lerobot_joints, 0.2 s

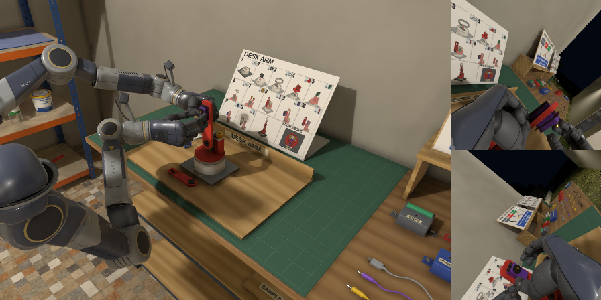R joints -9 38 -38 96 -68 -94 146, 580 -109 215, 100 -4 3, -4 -100 3, 29, tips 15 25 124, 24 69 125, 6 69 125, -10 40 66, -21 39 60. L joints 4 101 -137 38 -138 -58 -22, 632 -104 184, -47 -85 -25, -87 49 0, 0, tips 21 -44 81, 18 -47 124, 6 -44 75, -10 -40 66, -22 -39 60. Torso joints 458. Base. Camera -7 -727 657, 63 55 -55, 67 -74 3
{"right_j1.pos": -9.2, "right_j2.pos": 38.2, "right_j3.pos": -38.5, "right_j4.pos": 95.6, "right_j5.pos": -68.4, "right_j6.pos": -94.4, "right_j7.pos": 145.8, "right_grip.pos": 30, "right_thumb_x.pos": 15.0, "right_thumb_y.pos": 25.0, "right_thumb_z.pos": 124.0, "right_index_x.pos": 23.6, "right_index_y.pos": 68.8, "right_index_z.pos": 125.2, "right_middle_x.pos": 6.2, "right_middle_y.pos": 68.8, "right_middle_z.pos": 125.1, "right_ring_x.pos": -9.6, "right_ring_y.pos": 40.2, "right_ring_z.pos": 65.8, "right_little_x.pos": -21.4, "right_little_y.pos": 39.3, "right_little_z.pos": 59.7, "left_j1.pos": 4.4, "left_j2.pos": 100.7, "left_j3.pos": -136.6, "left_j4.pos": 37.9, "left_j5.pos": -138.0, "left_j6.pos": -57.8, "left_j7.pos": -21.8, "left_grip.pos": 0, "left_thumb_x.pos": 21.1, "left_thumb_y.pos": -44.0, "left_thumb_z.pos": 80.8, "left_index_x.pos": 17.5, "left_index_y.pos": -47.0, "left_index_z.pos": 124.3, "left_middle_x.pos": 6.3, "left_middle_y.pos": -43.6, "left_middle_z.pos": 74.5, "left_ring_x.pos": -10.0, "left_ring_y.pos": -40.4, "left_ring_z.pos": 66.4, "left_little_x.pos": -22.1, "left_little_y.pos": -39.1, "left_little_z.pos": 59.5, "t1.pos": 458.4, "forward.pos": 0.0, "left.pos": 0.0, "turn_left.pos": 0.0}

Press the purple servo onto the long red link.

{"right_j1.pos": -6.3, "right_j2.pos": 35.5, "right_j3.pos": -37.7, "right_j4.pos": 99.4, "right_j5.pos": -66.9, "right_j6.pos": -92.2, "right_j7.pos": 143.7, "right_grip.pos": 30, "right_thumb_x.pos": 15.2, "right_thumb_y.pos": 24.9, "right_thumb_z.pos": 124.0, "right_index_x.pos": 23.6, "right_index_y.pos": 68.8, "right_index_z.pos": 125.1, "right_middle_x.pos": 6.1, "right_middle_y.pos": 68.9, "right_middle_z.pos": 125.0, "right_ring_x.pos": -9.6, "right_ring_y.pos": 39.9, "right_ring_z.pos": 65.8, "right_little_x.pos": -21.2, "right_little_y.pos": 39.4, "right_little_z.pos": 59.7, "left_j1.pos": 4.4, "left_j2.pos": 100.7, "left_j3.pos": -136.6, "left_j4.pos": 37.8, "left_j5.pos": -138.0, "left_j6.pos": -57.9, "left_j7.pos": -21.7, "left_grip.pos": 0, "left_thumb_x.pos": 21.1, "left_thumb_y.pos": -44.2, "left_thumb_z.pos": 80.8, "left_index_x.pos": 17.1, "left_index_y.pos": -48.1, "left_index_z.pos": 125.1, "left_middle_x.pos": 6.4, "left_middle_y.pos": -44.0, "left_middle_z.pos": 73.9, "left_ring_x.pos": -9.9, "left_ring_y.pos": -40.1, "left_ring_z.pos": 66.8, "left_little_x.pos": -22.0, "left_little_y.pos": -39.1, "left_little_z.pos": 59.5, "t1.pos": 458.4, "forward.pos": 0.0, "left.pos": -0.2, "turn_left.pos": 0.0}
